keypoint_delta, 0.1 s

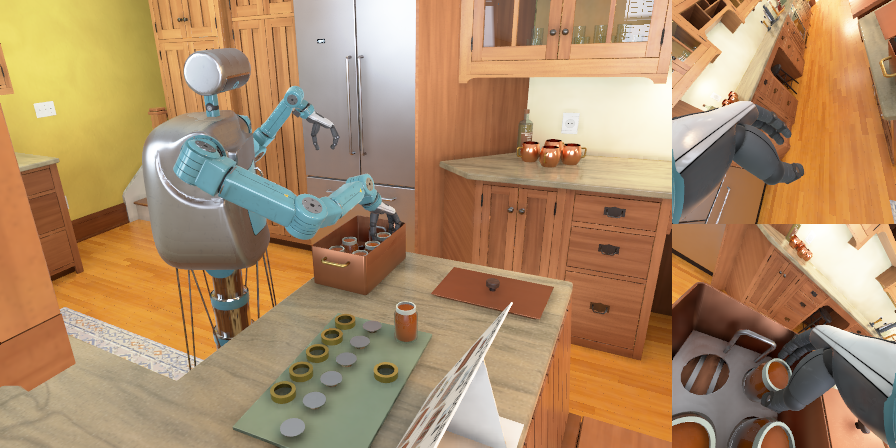R 125 633 1528, 0 100 0, 81 0 58, 57, tips 15 10 124, 24 83 125, 6 83 126. L -65 413 1937, 0 100 0, -99 0 -14, 44, tips 15 -18 124, 24 -76 125, 6 -76 126. Base. Camera 735, -2 36 93, 100 5 0

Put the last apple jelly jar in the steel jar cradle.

R500474495497501499504501504t500500500i500501500m501501500 L500500500496500500504500500t500500500i500500500 B500500500
